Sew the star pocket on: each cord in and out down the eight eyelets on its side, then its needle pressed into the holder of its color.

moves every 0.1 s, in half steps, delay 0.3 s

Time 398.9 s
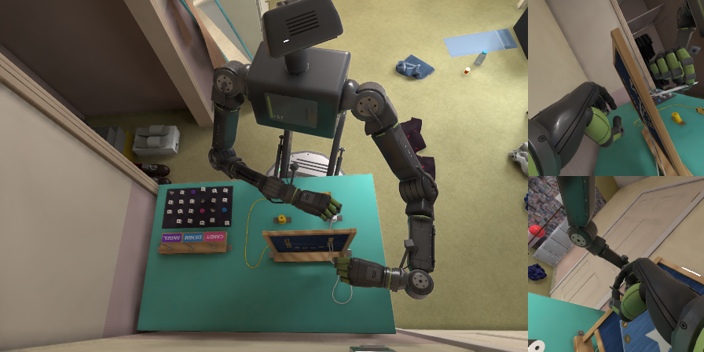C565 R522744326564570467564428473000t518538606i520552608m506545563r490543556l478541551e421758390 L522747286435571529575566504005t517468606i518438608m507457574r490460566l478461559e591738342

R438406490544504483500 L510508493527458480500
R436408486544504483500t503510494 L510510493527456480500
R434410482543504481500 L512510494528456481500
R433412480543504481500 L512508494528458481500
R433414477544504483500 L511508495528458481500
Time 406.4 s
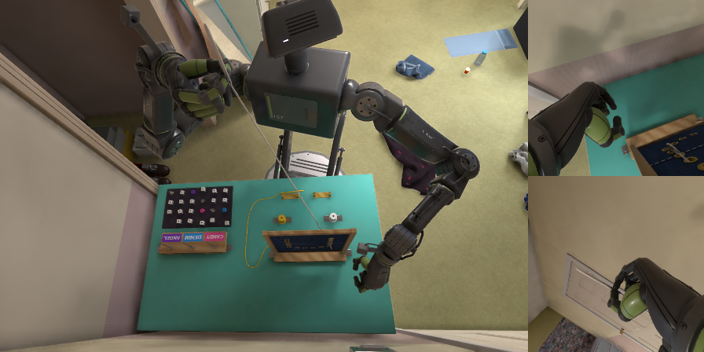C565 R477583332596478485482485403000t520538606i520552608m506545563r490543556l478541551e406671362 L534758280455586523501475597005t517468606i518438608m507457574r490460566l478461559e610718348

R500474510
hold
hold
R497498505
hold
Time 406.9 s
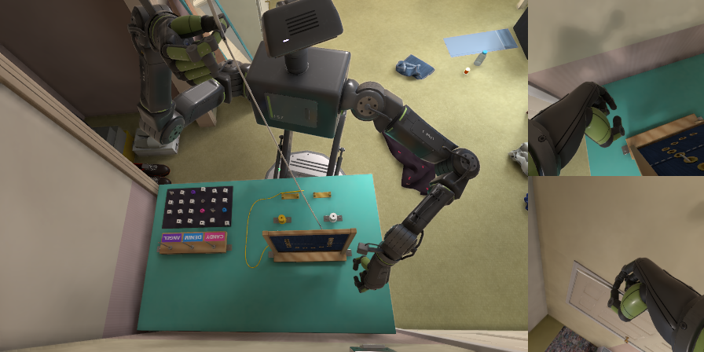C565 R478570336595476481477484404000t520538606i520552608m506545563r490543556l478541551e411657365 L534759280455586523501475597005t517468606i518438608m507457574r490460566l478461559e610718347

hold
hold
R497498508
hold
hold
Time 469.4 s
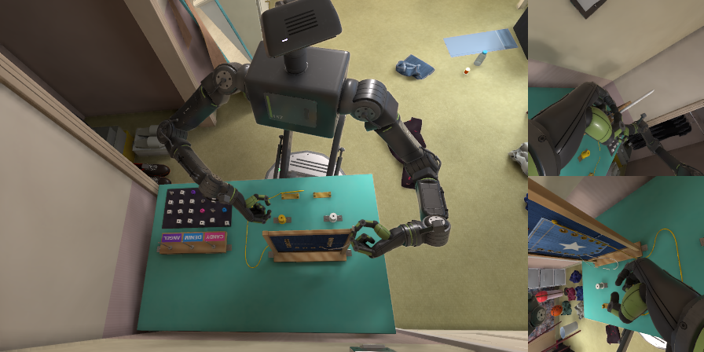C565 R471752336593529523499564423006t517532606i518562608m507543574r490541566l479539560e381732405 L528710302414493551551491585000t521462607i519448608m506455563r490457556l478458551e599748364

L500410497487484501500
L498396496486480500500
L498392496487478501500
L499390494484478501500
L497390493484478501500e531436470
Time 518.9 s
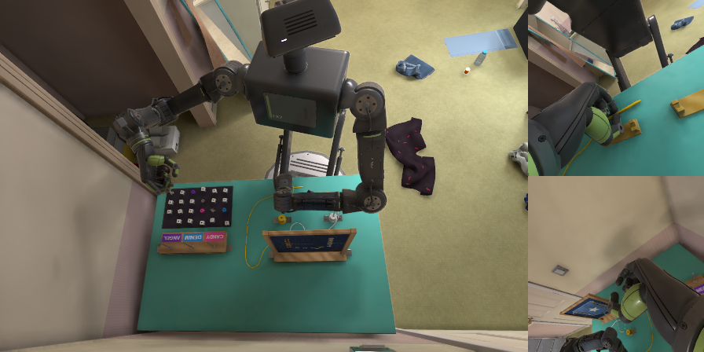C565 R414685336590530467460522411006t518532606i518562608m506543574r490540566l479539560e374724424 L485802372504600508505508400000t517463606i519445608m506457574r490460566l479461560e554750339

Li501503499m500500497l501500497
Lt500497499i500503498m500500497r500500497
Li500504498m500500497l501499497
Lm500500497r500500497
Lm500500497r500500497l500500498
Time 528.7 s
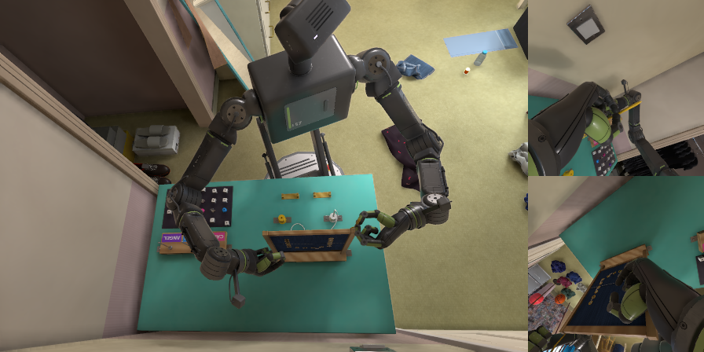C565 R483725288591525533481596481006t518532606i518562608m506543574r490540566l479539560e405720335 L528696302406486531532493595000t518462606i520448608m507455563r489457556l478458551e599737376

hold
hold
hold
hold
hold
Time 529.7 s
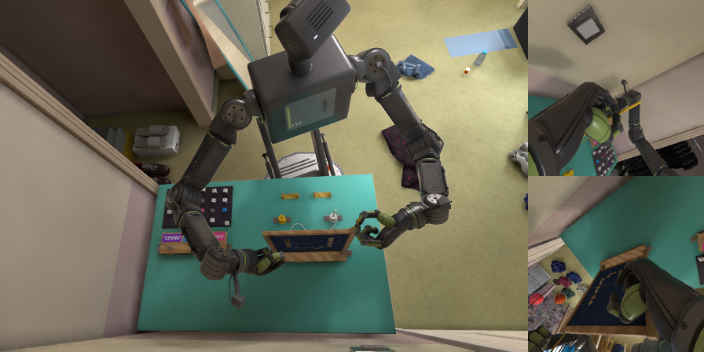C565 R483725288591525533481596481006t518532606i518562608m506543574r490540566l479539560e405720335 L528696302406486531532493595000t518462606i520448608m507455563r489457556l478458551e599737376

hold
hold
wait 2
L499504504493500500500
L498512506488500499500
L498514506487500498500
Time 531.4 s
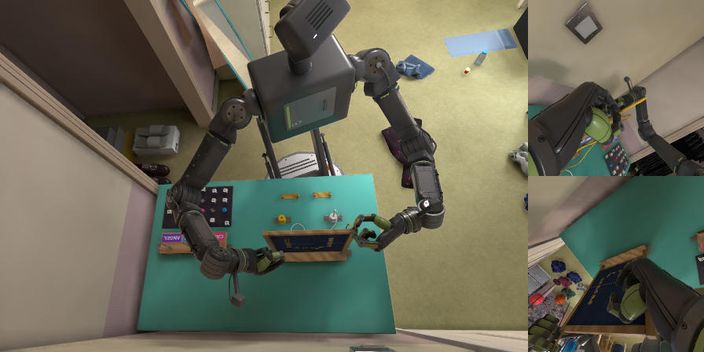C565 R483725288591525533481596481006t518532606i518562608m506543574r490540566l479539560e405720335 L528707303406494533532506594000t520462606i520448608m507455563r489457556l478458551e596742378

hold
hold
hold
hold
hold
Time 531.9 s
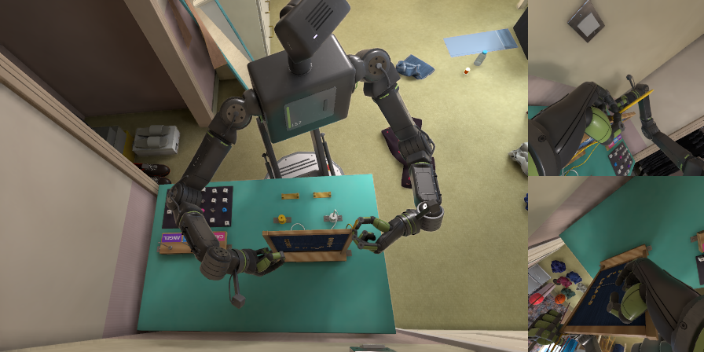C565 R483725288591525533481596481006t518532606i518562608m506543574r490540566l479539560e405720335 L528710302406496533532508594000t520462606i520448608m507455563r489457556l478458551e595743379

hold
hold
hold
hold
L500496510
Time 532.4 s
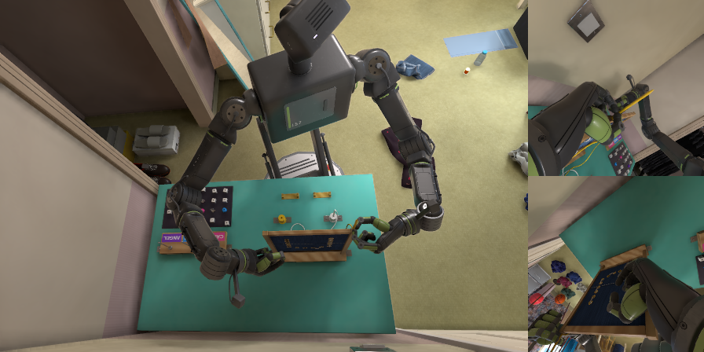C565 R483725288591525533481596481006t518532606i518562608m506543574r490540566l479539560e405720335 L528710302406497533532508594000t520462606i520448608m507455563r489457556l478458551e595743379

L502482518
L505470531504498498500
L507466542508496499500
L500474566515494496500
L490488583522490493500
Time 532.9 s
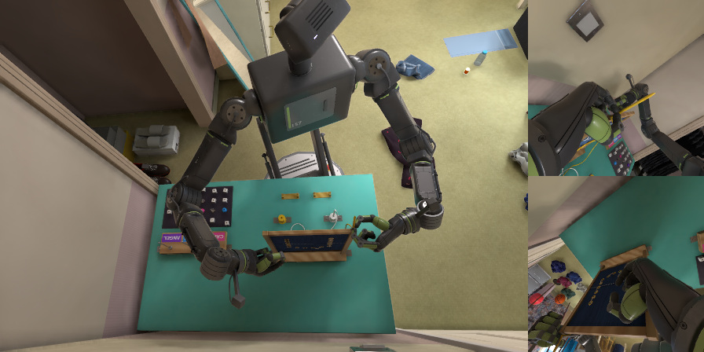C565 R483725288591525533481596481006t518532606i518562608m506543574r490540566l479539560e405720335 L528709304406497533532507594000t519462606i520448608m507455563r489457556l478458551e596743379

L468512583525490493500
L443538573525490496500
L428552557524490500500
L421556542525492506500
L419556528527492510500
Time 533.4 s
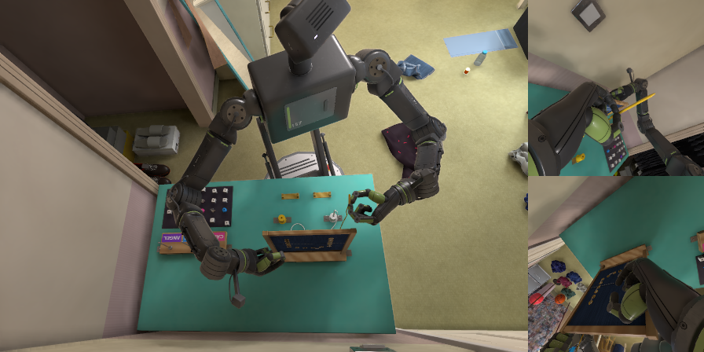C565 R483725288591525533481596481006t518532606i518562608m506543574r490540566l479539560e405720335 L523706323403497524524488596000t519462606i520448608m507455563r489457556l478458551e610742395

L420552519530492514500
L429542513532492513500
L440534509535494513500
L448528504535496513500
L456526503535496513500
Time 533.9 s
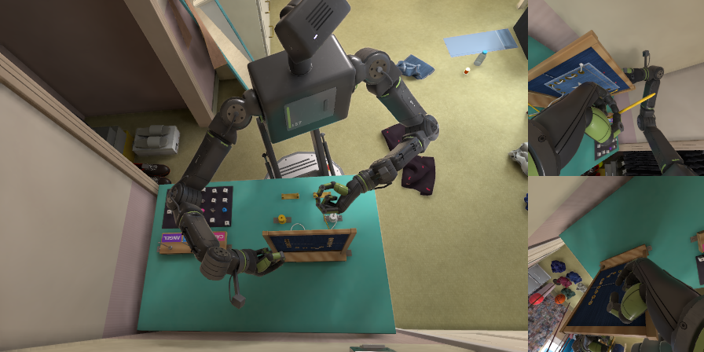C565 R483725288591525533481596481006t518532606i518562608m506543574r490540566l479539560e405720335 L504719331402485515520467592000t519462606i520448608m507455563r489457556l478458551e604748397

L462522502536498511500
L466520503536498511500
L472518502535500510500
L475516504535500510500
L478514504536500508500
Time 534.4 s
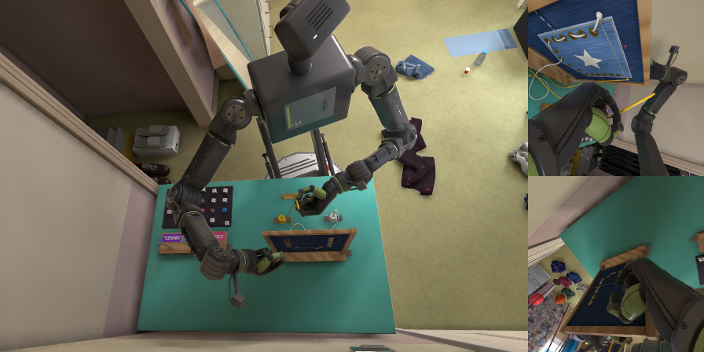C565 R483725288591525533481596481006t518532606i518562608m506543574r490540566l479539560e405720335 L490727332405470505522441578000t519462606i520448608m507455563r489457556l478458551e590758398

L480514503536500508500
L485514504536502508500
L487514505536502508500
L489514505535502506500
L489514505535500506500
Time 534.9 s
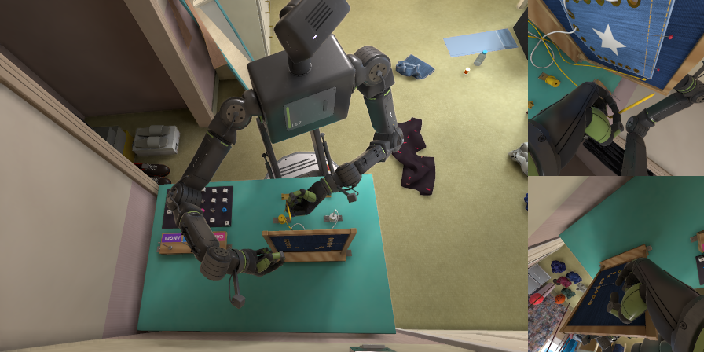C565 R483725288591525533481596481006t518532606i518562608m506543574r490540566l479539560e405720335 L482731331408462493528421554000t519462606i520448608m507455563r489457556l478458551e580763399

L492512504535500506500
L495512507535502506500
L498510506531502505500t498491495
L497508505524500505500
L498504503513500502500
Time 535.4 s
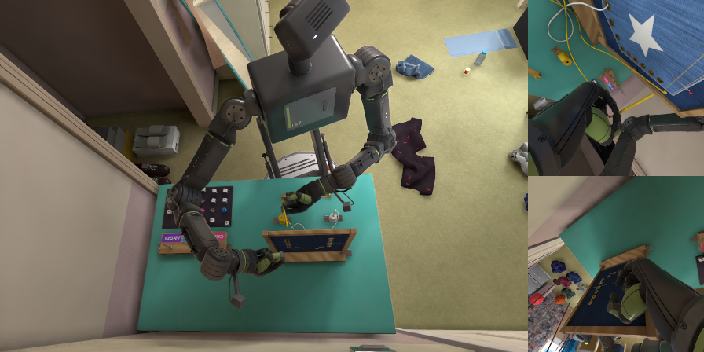C565 R483725288591525533481596481006t518532606i518562608m506543574r490540566l479539560e405720335 L479735331410461480534409524000t519462606i520448608m507455563r489457556l478458551e575764399

hold
Lt501489494i502511493
hold
hold
hold
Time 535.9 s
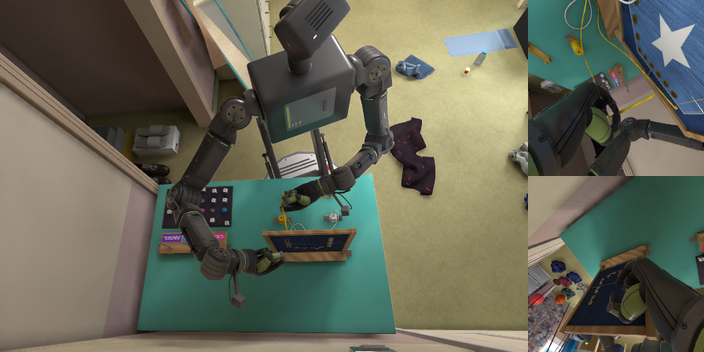C565 R483725288591525533481596481006t518532606i518562608m506543574r490540566l479539560e405720335 L478738332411463474537407506000t518462606i520448608m507455563r489457556l478458551e573765399

hold
hold
hold
hold
hold
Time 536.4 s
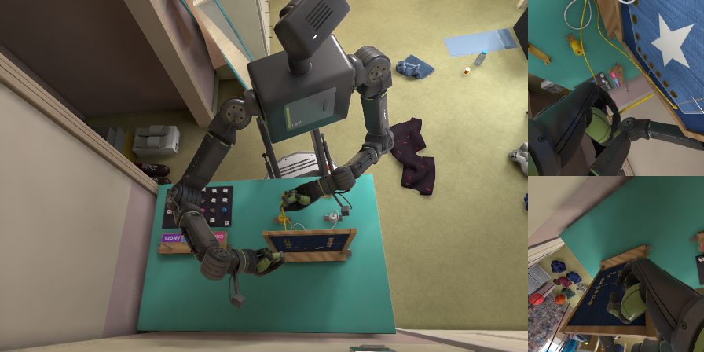C565 R483725288591525533481596481006t518532606i518562608m506543574r490540566l479539560e405720335 L478738332411463474537407507000t518462606i519448608m507455563r489457556l478458551e573765399

hold
hold
hold
hold
hold
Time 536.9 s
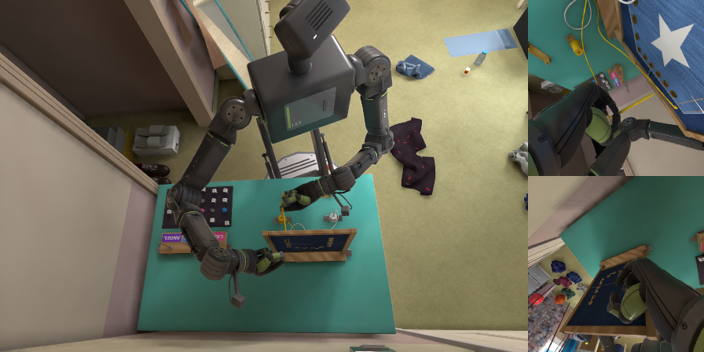C565 R483725288591525533481596481006t518532606i518562608m506543574r490540566l479539560e405720335 L478738332411463474536407507000t518462606i519448608m507455563r489457556l478458551e573765399

hold
hold
hold
L502490494497498500500
L502482484
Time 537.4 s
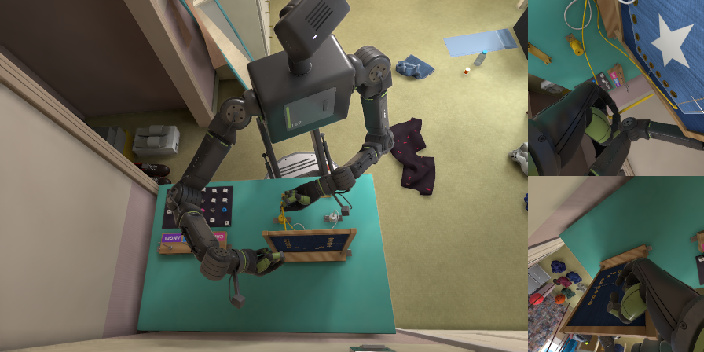C565 R483725288591525533481596481006t518532606i518562608m506543574r490540566l479539560e405720335 L478738332411463474536407507000t518462606i519448608m507455563r489457556l478458551e573765399

L502480480496498499500
L502482480496498499500
L504488481
L504494483
L503496485499498502500
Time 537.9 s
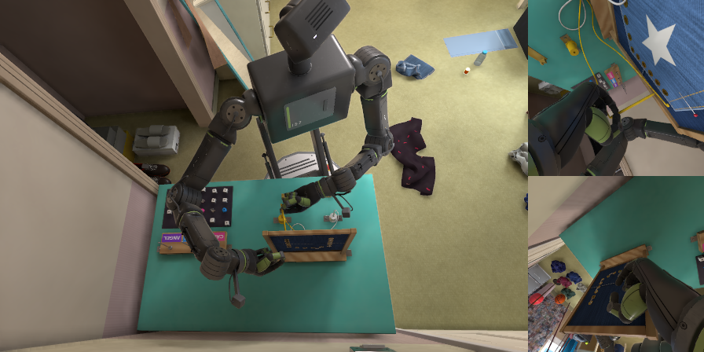C565 R483725288591525533481596481006t518532606i518562608m506543574r490540566l479539560e405720335 L478735328411463474536407509000t518462606i519448608m507455563r489457556l478458551e572764396

L502498484499494502500
L496500478497484500500
L490500473494474498500
L490500473493470500500
L494498474494470501500
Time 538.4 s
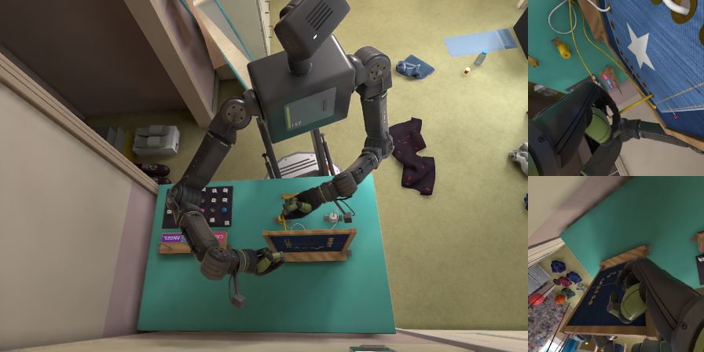C565 R483725288591525533481596481006t518532606i518562608m506543574r490540566l479539560e405720335 L479734323412462472536408511000t518462606i519448608m507455563r489457556l478458551e571763393

L504498471496478499500
L510496468497488500500
L515494469e505492476
L514494473e511490474
L510496485
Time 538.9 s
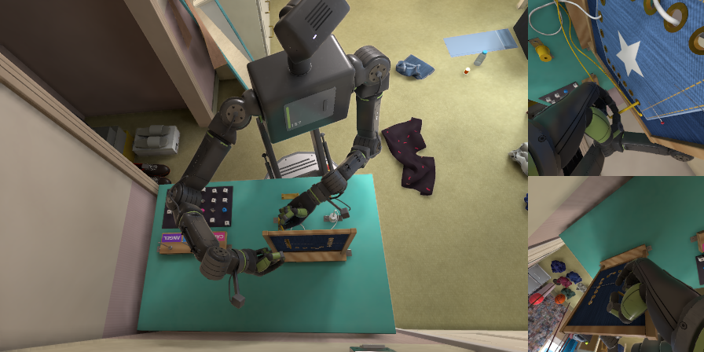C565 R483725288591525533481596481006t518532606i518562608m506543574r490540566l479539560e405720335 L477734314420460454532408524000t518462606i519448608m507455563r489457556l478458551e562765396

L504496498
hold
hold
hold
hold
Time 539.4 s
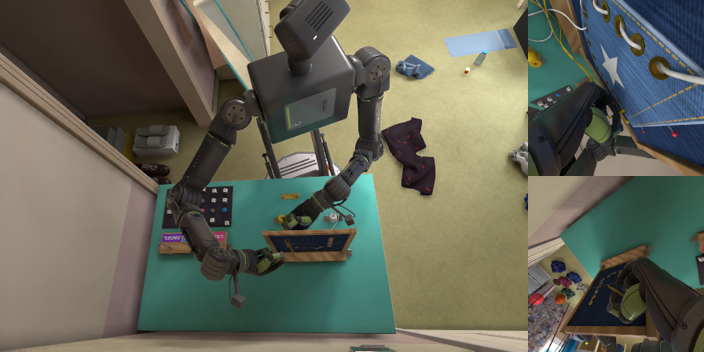C565 R483725288591525533481596481006t518532606i518562608m506543574r490540566l479539560e405720335 L480733308421460453532409525000t518462607i519448608m507455563r489457556l478458551e563764392

hold
hold
hold
hold
hold
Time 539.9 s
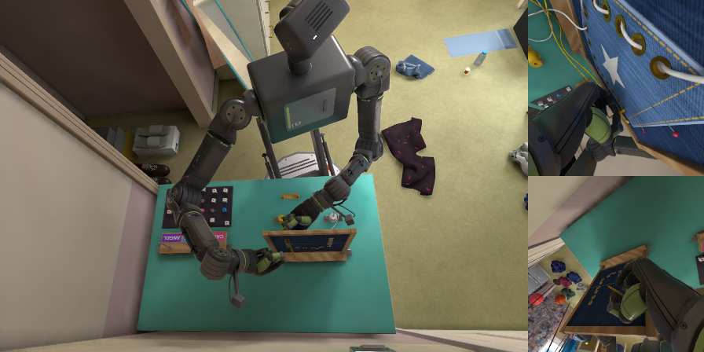C565 R483725288591525533481596481006t518532606i518562608m506543574r490540566l479539560e405720335 L480733308421460453532409525000t518462607i519448608m507455563r489457556l478458551e563764392

R506508509498502499500
R513518517498504499500
R515522520498506499500
R516522519500506497500
R517518517
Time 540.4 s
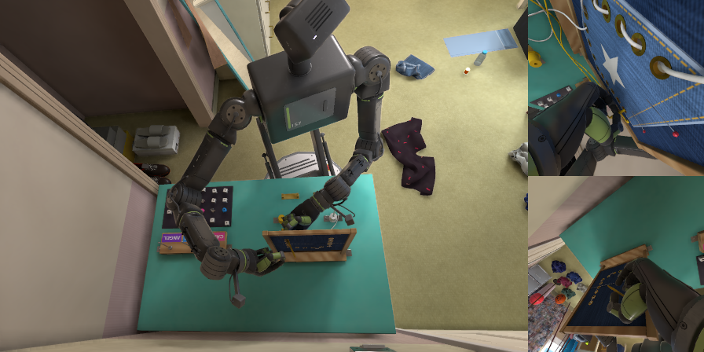C565 R484726289591525533481596481006t518532606i518562608m506543574r490540566l479539560e404720336 L480733308421460453532409525000t518462607i519448608m507455563r489457556l478458551e563764392

R518512513500502500500
R520508510
R519504508
R513500507
hold
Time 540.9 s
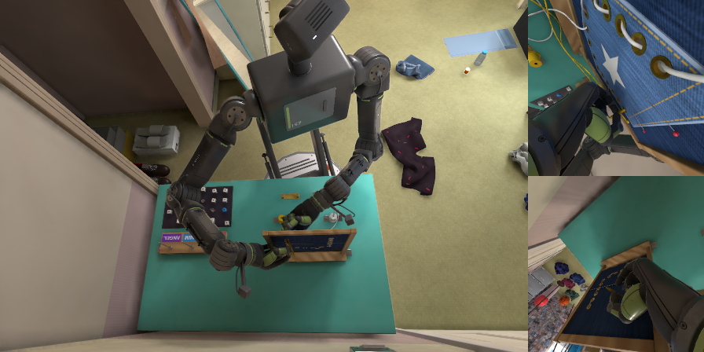C565 R488732293593524529481596481006t518532606i518562608m506543574r490540566l479539560e403724339 L480733308421460453532409525000t518462607i519448608m507455563r489457556l478458551e563764392

hold
Rt500505500i501495500
hold
Ri500495500
Ri500495500
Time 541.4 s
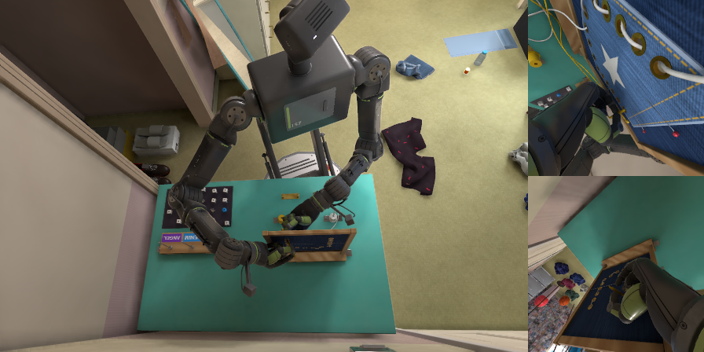C565 R490733293593524529481596481006t518532606i518562608m506543574r490540566l479539560e404724338 L480733308421460453532409525000t518462607i519448608m507455563r489457556l478458551e563764392

Ri500495500
Rt500501500i501495500
Rt500499499i500498499
Rt500503498i501496497m500500498r500500498l500500498
Rm500500497r500500497
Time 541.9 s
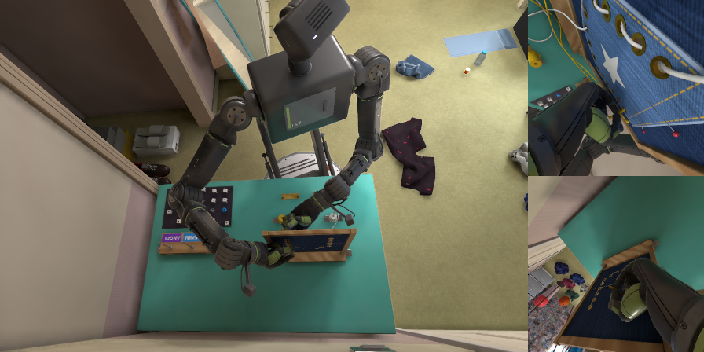C565 R490733293593524529481596481000t518537606i519554608m506543574r490540566l479539560e404724338 L480733308421460453532409525000t518462607i519448608m507455563r489457556l478458551e563764392

Rm500500497l500500497
Ri500496499m500500497r500500498
Rt500504498i500495498m500500497r500501498l500500498
Rt501505498m500500497r500501498l500501498
Rt501507497i501494497m500500497r500501498
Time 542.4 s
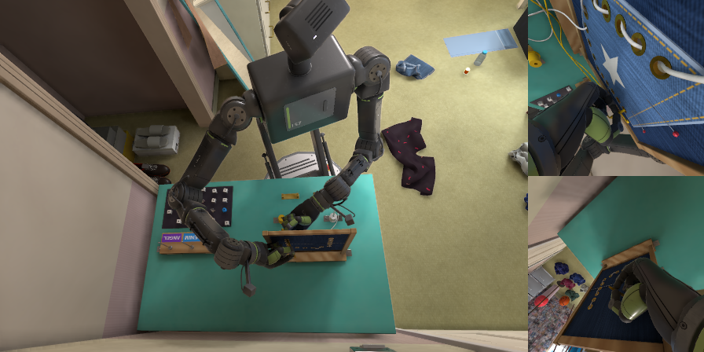C565 R490733293593524529481596481000t518537606i519553607m506543571r490540563l479539557e404724338 L480733308421460453532409525000t518462607i519448608m507455563r489457556l478458551e563764392

Rr500501498l500501498
Rt501508496i502493496m500501498r499501498l500501498 Lt501492496i502508495
Rt501509496i502492495m500501498r499501498 Lt500497499i500503499
Lt500501500i500499500
Rt500511495i499491494m500500498r500501498l500500498 Lt499504500i498497500
Rt501511494i497490493m500500498r500501498 Lt499506500i499495500
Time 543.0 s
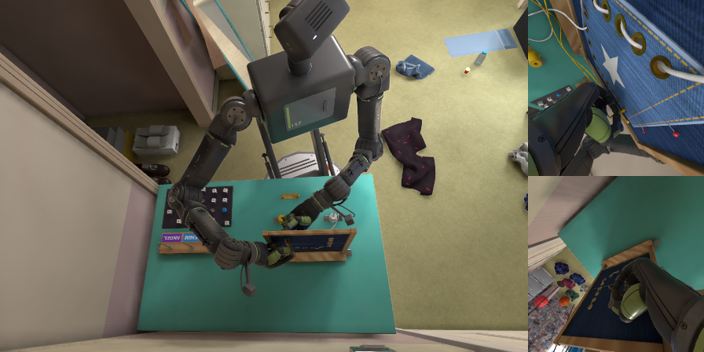C565 R490733293593524529481596481000t518537606i521552608m506544567r490542560l478541554e404724338 L480733308421460453532409525000t519462607i521447609m507455563r489457556l478458551e563764392

Lt499507500i498490499m500501505r500502504l501502503
Lt500503500m500500506r500501504l500501503
Lt500501500i500496499m500500506r500502507l500501504
Lm500500506l500501502
Lm500501505r500500504l501502504
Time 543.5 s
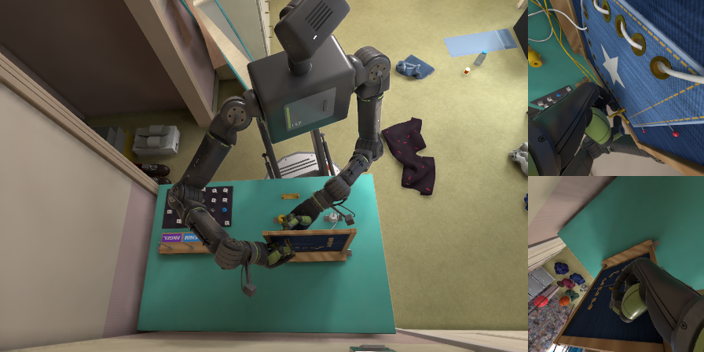C565 R490733293593524529481596481000t516538606i519552609m506545564r490543557l478541552e404724338 L480733308421460453532409525005t518468607i518440608m507456566r490458558l478459553e563764392

L503500502i500501500r500500502
L513504509r500500502l501501503
R503498500 L523510519
R509496484 L527514534r500500501
R516494467 L527516544498500499500m500500501
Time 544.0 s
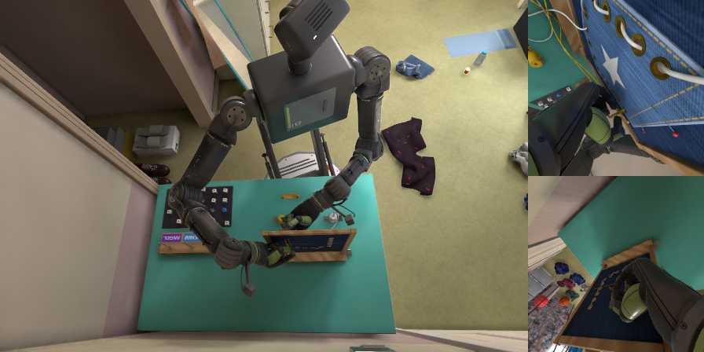C565 R490733293593524529481596481000t516538606i519552609m506545564r490543557l478541552e404724338 L480734308421460453532409525006t518468607i518438608m507457573r490459564l478461558e563764393

R523490455 L531512546491504496500
R523486450497500498500 L534504542483510490500
R510472463489498492500 L540494536472516485500
R493454483479494485500 L547486534462522480500e596466497
R478434499469490475500 L550482533458524480500e602456492
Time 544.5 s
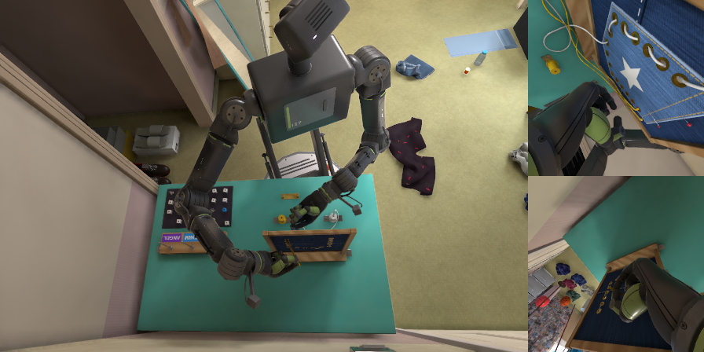C565 R494731283593523529482596480000t516538606i519552609m506545564r490543557l478541552e412724332 L488738319418460458529409530006t518468607i518438608m507457574r490460566l479461559e574766403

R470422508462488468500 L550480530456524479500e592452492
R465416514458488465500 L549480528456524479500e578452494
R463412518458488465500 L551478524455526477500e568454497
R465414522458486465500 L553478523456524476500
R465414524458486465500 L552478520456524476500
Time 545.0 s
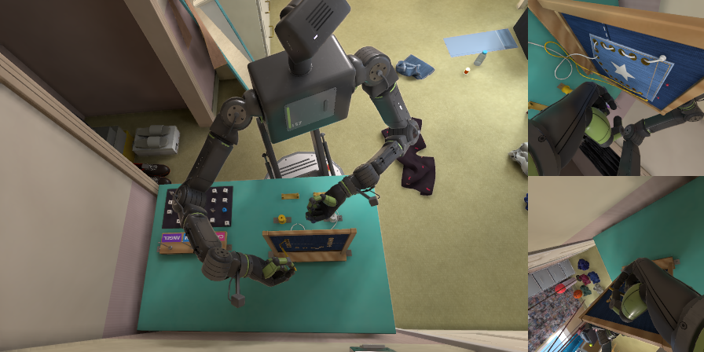C565 R490716282594512532504590456000t516538606i519552609m506545564r490543557l478541552e407723335 L500735327407466487522419554006t518468607i518438608m507457574r490460566l479461559e594758402

R465416529458486465500t504511494m500501499r500500499l500501499 L547478516456524479500
R464422533458486465500 L544480514460520481500
R466430537458486465500 L533484512469516485500
R472442539460488467500 L523488509478512489500
R480470538465488470500 L514492505489506495500
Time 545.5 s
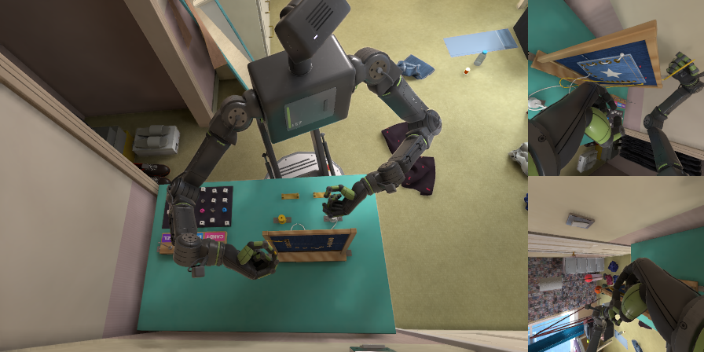C565 R478690290590495544539555426000t516538606i519552609m506545563r490543556l478542551e400727343 L514730333402491520522444580006t518468607i518438608m507457574r490460566l479461559e610745402

R490496535469490475500
R501518526478492482500
R508528516488496489500
R506518509
R504504505
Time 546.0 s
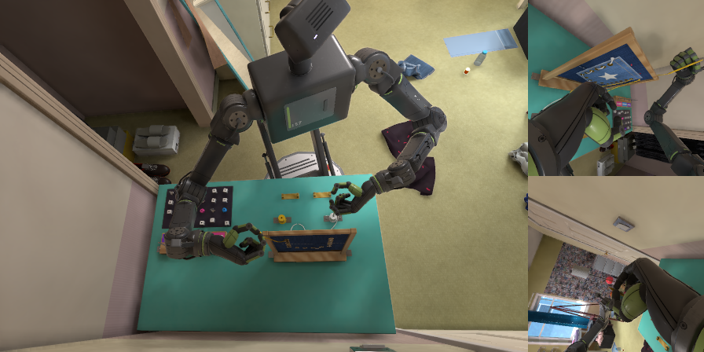C565 R473684298583489555556520419000t517538606i519552609m506545563r490543556l478542551e404735347 L517729334403498526523451584006t518468607i518438608m507457574r490460566l479461559e612744402

R502498504500498500500
hold
R502498501
hold
hold
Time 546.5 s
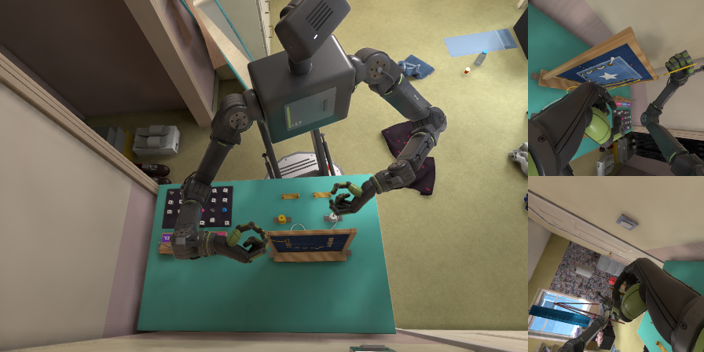C565 R474687300582488557558516420000t517538606i519552609m506545563r490543556l478542551e406740349 L517729334403498526524451584006t518468607i518438608m507457574r490460566l479461559e612744402

hold
hold
hold
hold
hold
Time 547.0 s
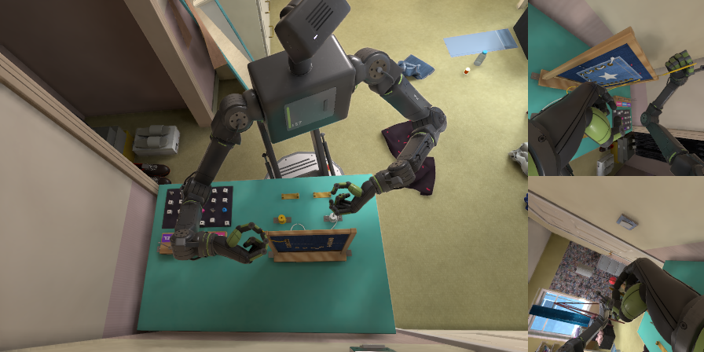C565 R474687300581488557558516420000t517538606i519552609m506545563r490543556l478542551e407740349 L517729334403498526524451584006t518468607i518438608m507457574r490460566l479461559e612744402

hold
R500502507493500495500
R500504510487500491500
R500506510487500491500
R500504510489500492500
R501502513492500494500
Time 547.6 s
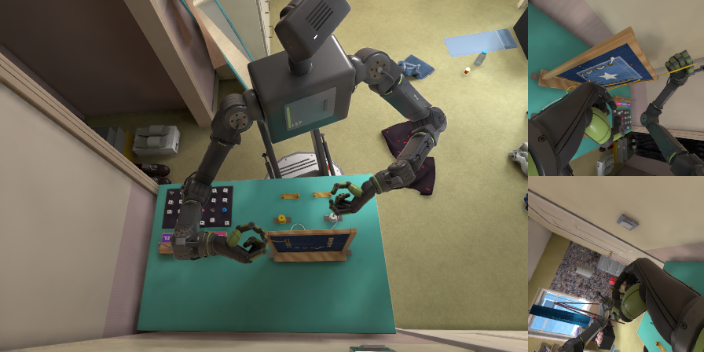C565 R474688300581488557558512420000t517538606i519552609m506545563r490543556l478542551e408742350 L517729334403498526524451584006t518468607i518438608m507457574r490460566l479461559e612744402

R500500514
R500498514
R501500513
R501510508502500501500
R501524506500500503500
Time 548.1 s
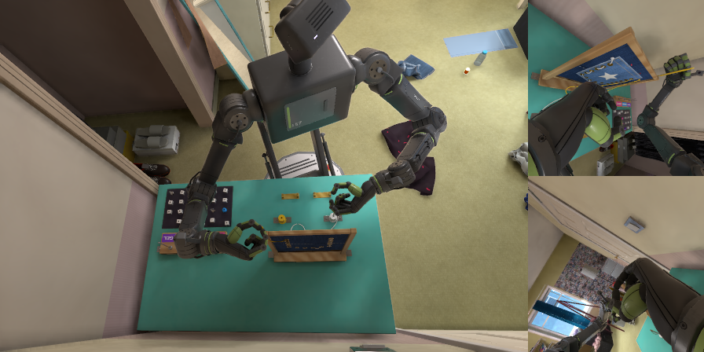C565 R474689302581488558559503419000t517538606i519552609m506545563r490543556l478542551e410745352 L517729334403498526524451584006t518468607i518438608m507457574r490460566l479461559e612744402

R499540504501500506500t504511495
R499558504503500507500
R498566503504498508500
R496568502503498510500
R496562502503500510500
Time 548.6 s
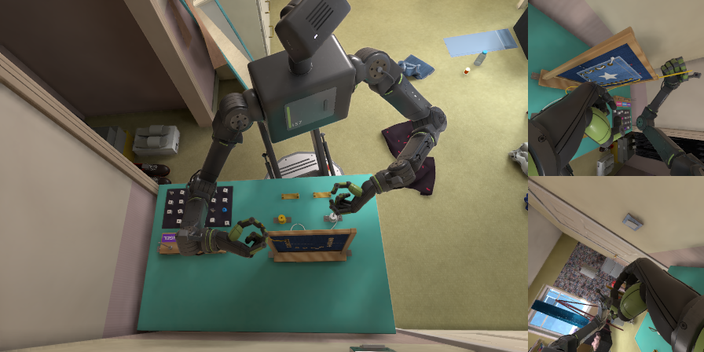C565 R474693304581489558558504419000t521538607i519552608m506545563r490543556l478542551e409747355 L518729334403498526524451584006t518468607i518438608m507457574r490460566l479461559e612744402

R496550502503500507500
R496532502t497510493
hold
hold
hold
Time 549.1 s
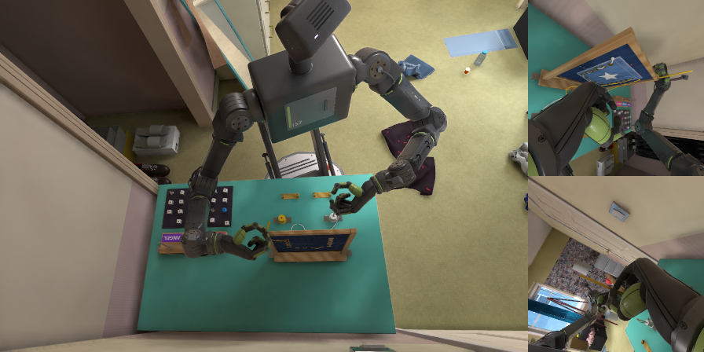C565 R473707304581493558558509419000t522538608i519552609m506545563r490543556l478542551e409750360 L518729334403497526524451584006t518468607i518438608m507457574r490460566l479461559e612744402

Rt498512493i502489493
hold
hold
hold
hold
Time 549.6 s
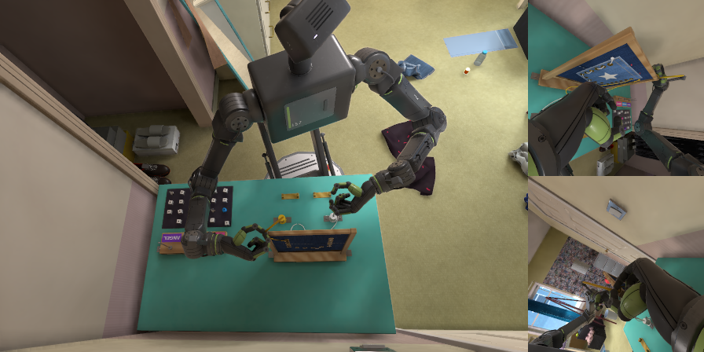C565 R473709304581493558558510419000t520537608i519552608m506545563r490543556l478542551e409751361 L517729334403498526524451584006t518468607i518438608m507457574r490460566l479461559e612744402

hold
hold
R502496501
R502480501503500500500
R502462501504500501500
R500450503504500501500
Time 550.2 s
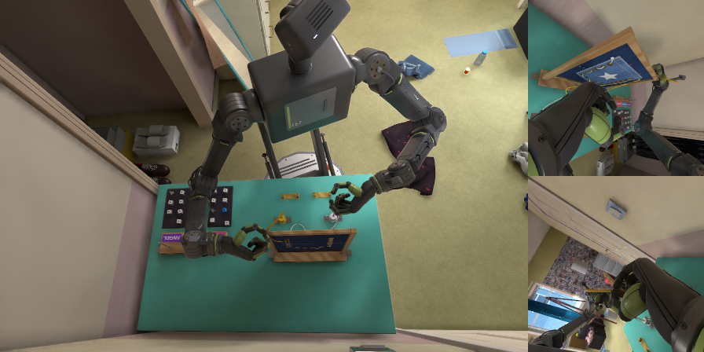C565 R473709304581493558558510419000t519537608i520552609m506545563r490543556l478542551e409751361 L517729334403498526524451584006t518468607i518438608m507457574r490460566l479461559e612744402

R500444503506500499500
R500442503506500499500
R502442501506500499500
R502446497506502499500
R504452491
